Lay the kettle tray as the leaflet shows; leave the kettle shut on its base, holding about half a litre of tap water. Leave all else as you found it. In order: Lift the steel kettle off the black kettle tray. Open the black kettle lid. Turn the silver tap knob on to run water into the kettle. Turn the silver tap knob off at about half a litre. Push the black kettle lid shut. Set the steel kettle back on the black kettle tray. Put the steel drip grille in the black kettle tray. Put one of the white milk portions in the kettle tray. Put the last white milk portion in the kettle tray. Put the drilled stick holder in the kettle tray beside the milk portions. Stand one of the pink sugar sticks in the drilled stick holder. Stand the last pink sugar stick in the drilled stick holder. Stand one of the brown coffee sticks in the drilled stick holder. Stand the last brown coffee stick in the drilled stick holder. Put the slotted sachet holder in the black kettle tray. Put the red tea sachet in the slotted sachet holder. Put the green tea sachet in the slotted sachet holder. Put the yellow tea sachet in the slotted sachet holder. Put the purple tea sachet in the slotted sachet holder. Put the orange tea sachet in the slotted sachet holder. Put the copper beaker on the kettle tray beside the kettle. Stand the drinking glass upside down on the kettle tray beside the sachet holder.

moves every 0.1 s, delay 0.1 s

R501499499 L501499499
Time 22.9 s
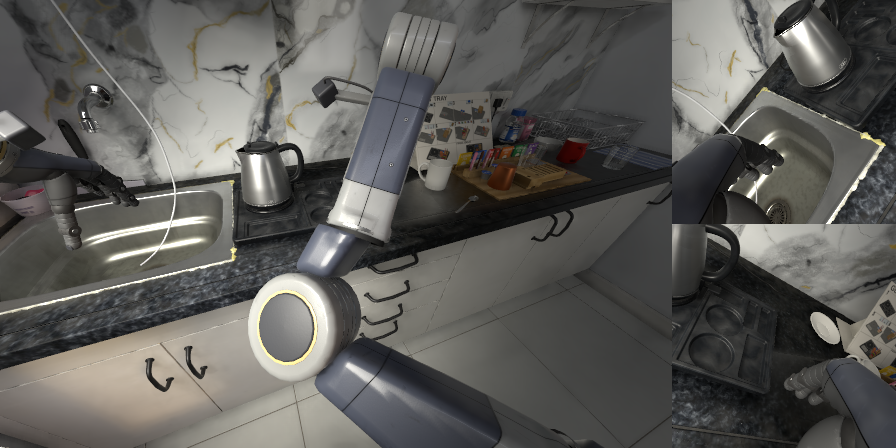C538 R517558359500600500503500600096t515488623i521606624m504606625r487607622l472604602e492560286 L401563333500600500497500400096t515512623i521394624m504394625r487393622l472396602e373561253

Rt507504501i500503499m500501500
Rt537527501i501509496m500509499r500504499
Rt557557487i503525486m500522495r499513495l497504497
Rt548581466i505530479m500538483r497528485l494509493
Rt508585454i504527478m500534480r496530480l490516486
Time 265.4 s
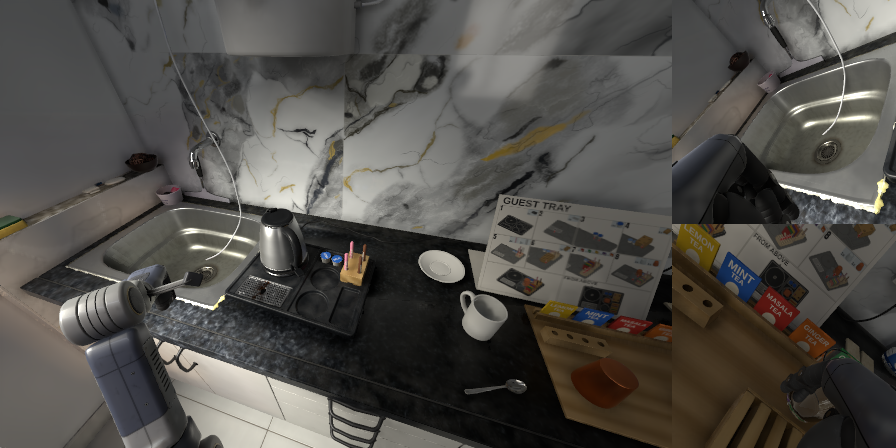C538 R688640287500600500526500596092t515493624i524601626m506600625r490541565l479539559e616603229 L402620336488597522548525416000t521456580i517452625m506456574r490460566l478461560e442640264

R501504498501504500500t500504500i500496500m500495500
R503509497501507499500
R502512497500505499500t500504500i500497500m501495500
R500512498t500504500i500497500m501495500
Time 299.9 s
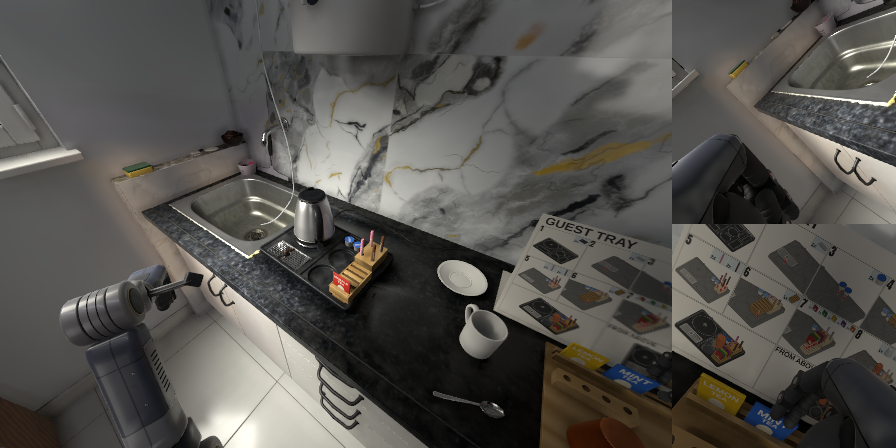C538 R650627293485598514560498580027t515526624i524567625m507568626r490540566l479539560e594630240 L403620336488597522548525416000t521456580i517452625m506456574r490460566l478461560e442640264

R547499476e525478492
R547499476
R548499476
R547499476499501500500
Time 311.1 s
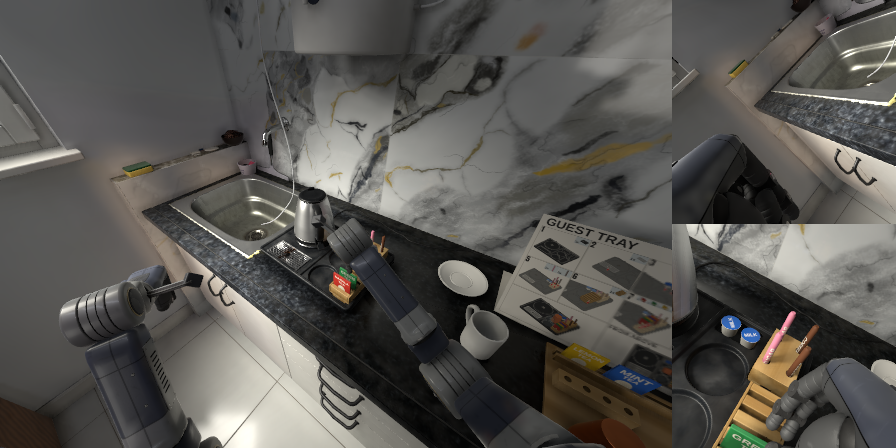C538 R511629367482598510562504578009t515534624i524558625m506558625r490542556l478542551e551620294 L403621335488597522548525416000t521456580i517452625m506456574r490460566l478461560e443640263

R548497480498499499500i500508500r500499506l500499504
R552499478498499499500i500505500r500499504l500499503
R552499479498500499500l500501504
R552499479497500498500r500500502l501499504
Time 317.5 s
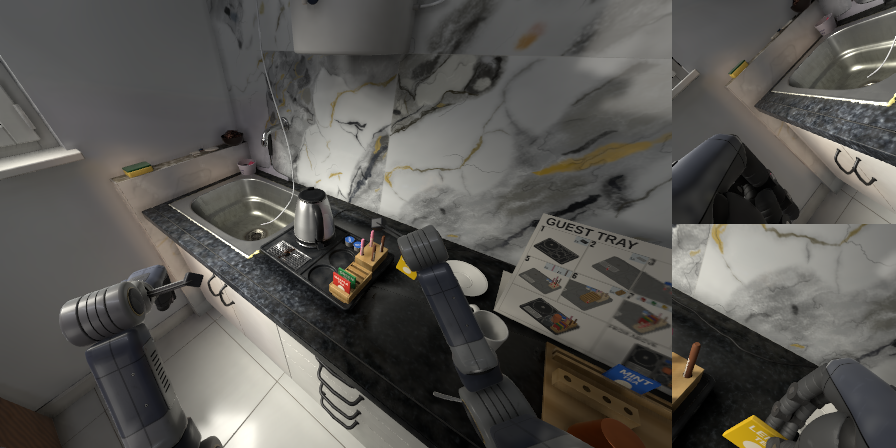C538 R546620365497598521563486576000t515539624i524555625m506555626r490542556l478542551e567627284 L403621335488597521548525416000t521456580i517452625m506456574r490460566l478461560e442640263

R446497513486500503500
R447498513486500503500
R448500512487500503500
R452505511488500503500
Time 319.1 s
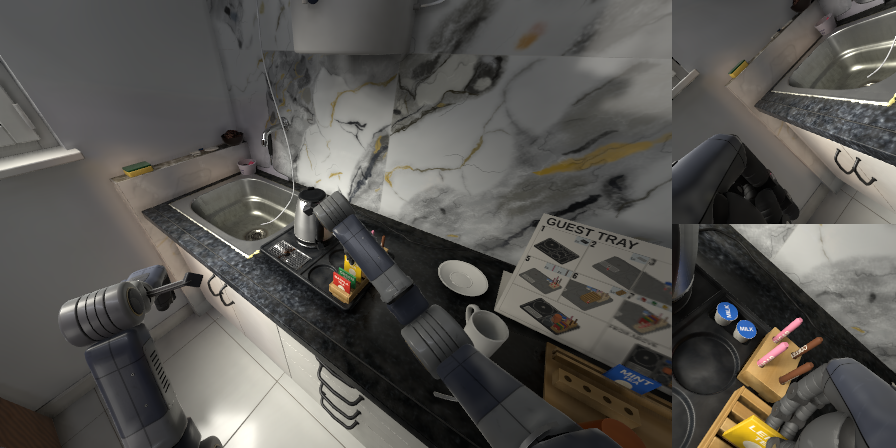C538 R511628373500599489561509578000t515539624i524555625m506555626r490542556l478542551e542607304 L403620335488597521548525416000t521456580i517452625m506456574r490460566l478461560e442640263

R498504501
R498503501
R499504500501500501500
R501506498502500502500
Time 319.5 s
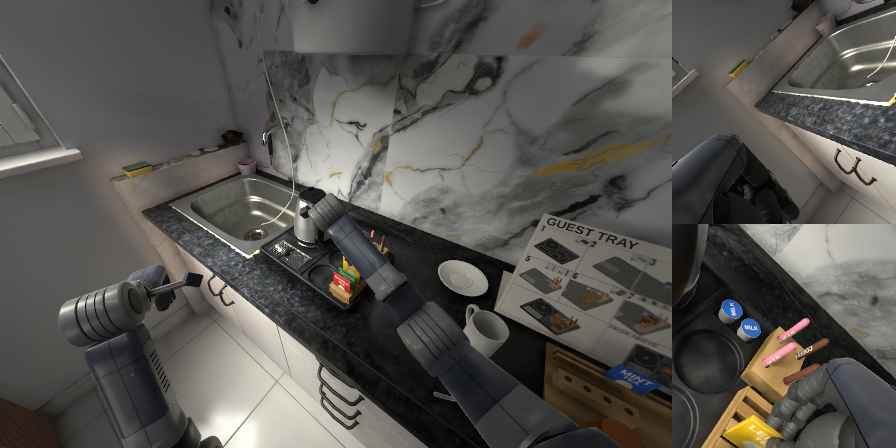C538 R510630374502599488561509579000t515539624i524555625m506555626r490542556l478542551e541606304 L403620335488597522548525416000t521456580i517452625m506456574r490460566l478461560e443640263

R505509496504501504500
R507511494505501506500
R506511495504500505500t502510496i498493497r500501500
R503509497503500503500
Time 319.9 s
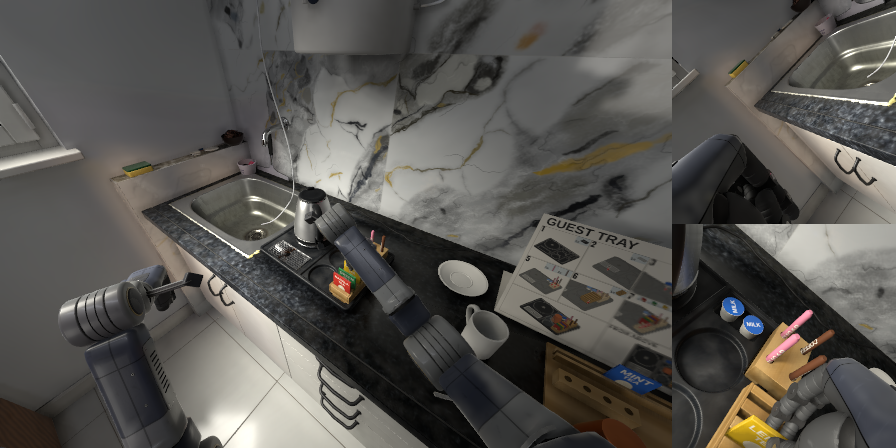C538 R511635373496600493561508579000t515539624i524555625m506555626r490542556l478542551e544612301 L403620335488597521548525416000t521456580i517452625m506456574r490460566l478461560e443640263

hold
hold
R501500499
hold
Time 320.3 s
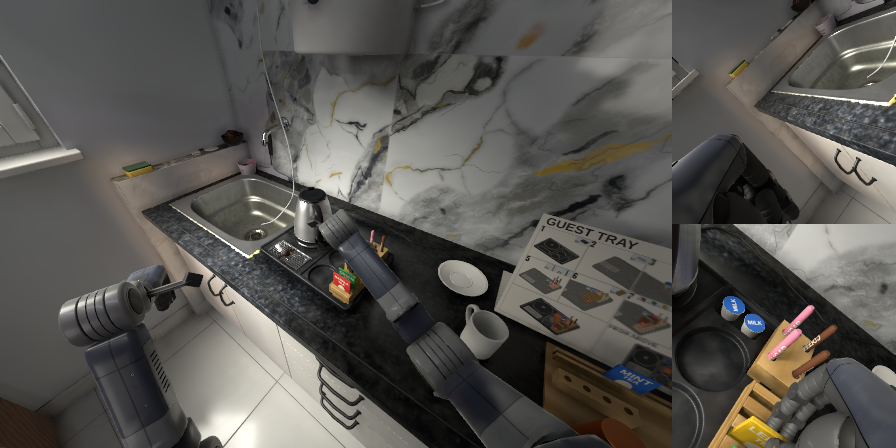C538 R511636373494600495561508579000t515538624i524554625m506554625r490543556l478542551e545614299 L403620335488597522548525416000t521456580i517452625m506456574r490460566l478461560e443640263

hold
Ri499495498
Rt501509498i499496499m500496498
Rt500503499i500499499m500499499
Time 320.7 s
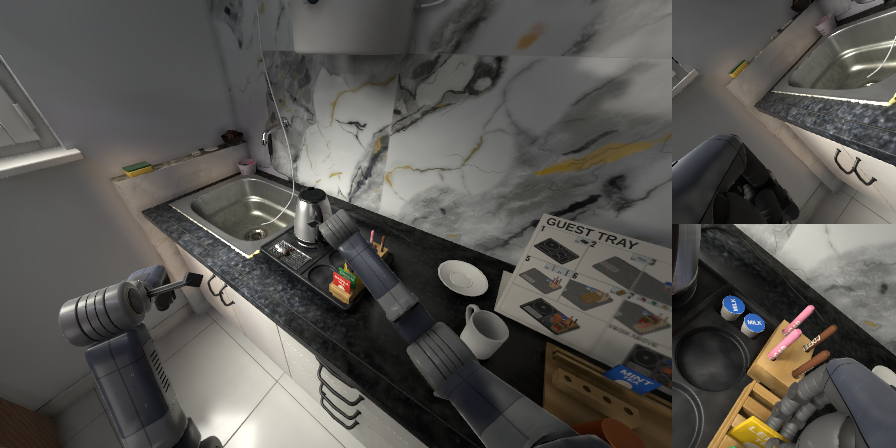C538 R511636373494600495561508579001t515539624i524554625m506554625r490543556l478542551e545614299 L403620335488597522548525416000t521456580i517452625m506456574r490460566l478461560e443640263

R501498499t500499500i500501500m500501500
R501492499t500498500i500502500m500502500
R501486499t500497500i500503500m500503500
R500483499t500496500i500504500m500504500
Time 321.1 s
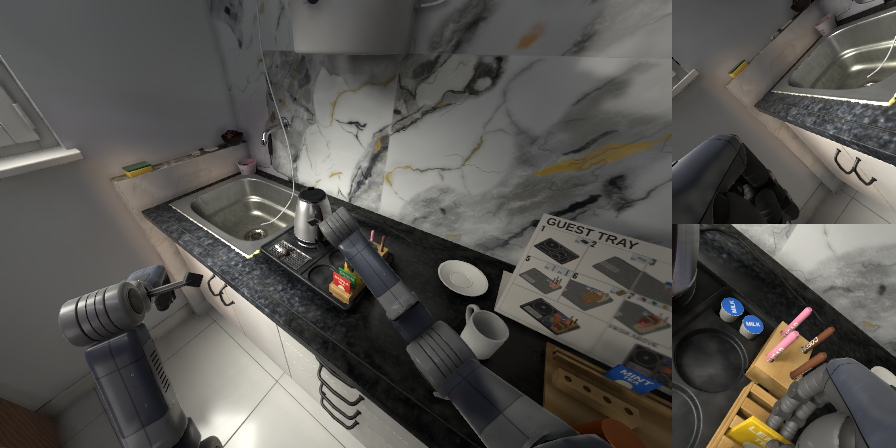C538 R512634373494600495561508579005t515536624i524556625m506556625r490543556l478542551e545614300 L403621335488597521548525416000t521456580i517452625m506456574r490460566l478461560e443640263

R500485499t500496500i500505500m500506500r500500503l501498502
R500490499t500497500r500499504l500499503
Rt500498500r500498507l501498506
Ri500501500l500499504
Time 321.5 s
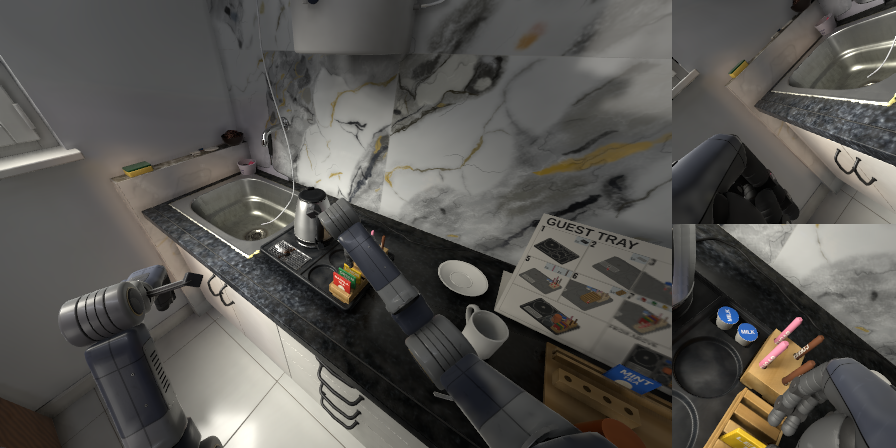C538 R511629373494600495561508579014t515532624i524561625m506562625r490542559l478541553e545611301 L403620335488597522548525416000t521456580i517452625m506456574r490460566l478461560e443640263

Rr500501503l500500502
Rr500500502l500500502
Rr500500502
hold
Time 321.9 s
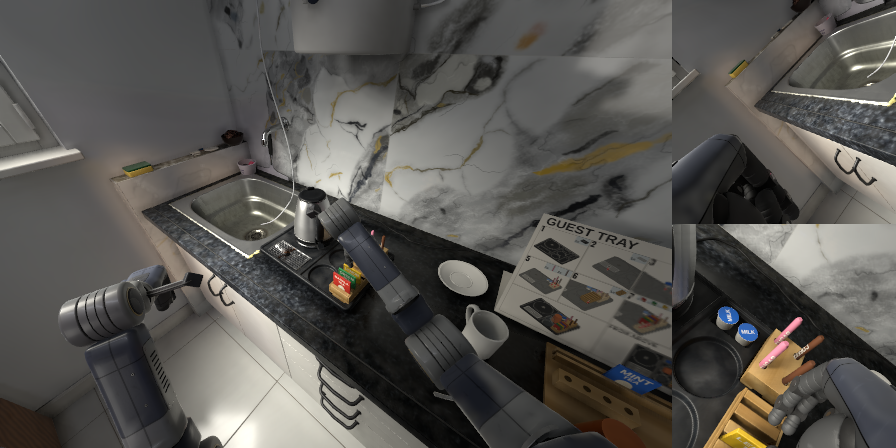C538 R511629373494600495561508579015t515532624i524562625m506562625r490541564l478540558e544611301 L403620335488597522548525416000t521456580i517452625m506456574r490460566l478461560e443640263

Rr500499501l501500501
Rr500499501
hold
hold
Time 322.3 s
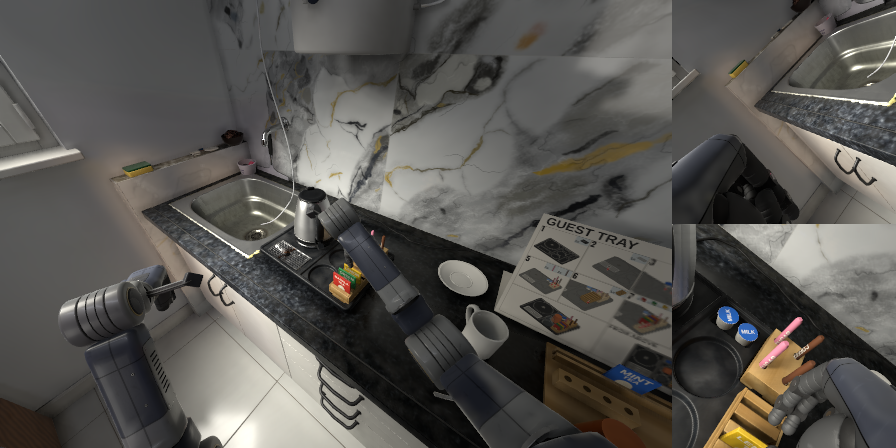C538 R511629373494600495561508579016t515532624i524562625m506562625r490540566l479540559e544611301 L403620335488597522548525416000t521456580i517452625m506456574r490460566l478461560e443640263

hold
hold
hold
hold
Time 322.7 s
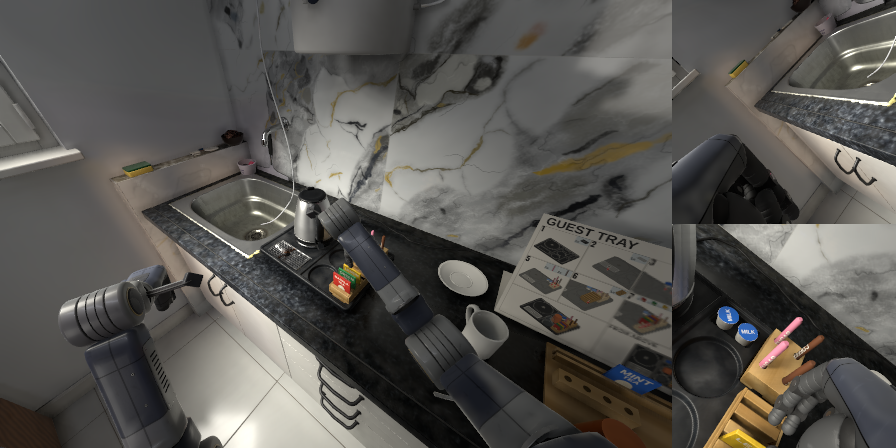C538 R511629373494600495561508579016t515532624i524562625m506562625r490540566l479540559e544611301 L403620335488597522548525416000t521456580i517452625m506456574r490460566l478461560e443640263

hold
R509492495t500494500i500506500m500506500
R518486491501500499500
R533490486501500498500m500504500
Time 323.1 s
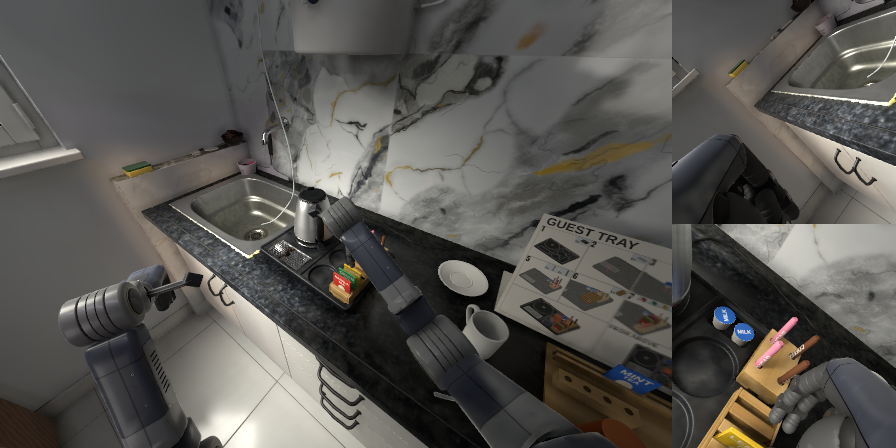C538 R514627372494600495561507579022t515529624i524565625m506566625r490540566l479540559e545612301 L403621335488597521548525416000t521456580i517452625m506456574r490460566l478461560e443640263

R545496481501500497500
R551500478502500497500
R551500478502500496500e532518480
R550500478502500496500
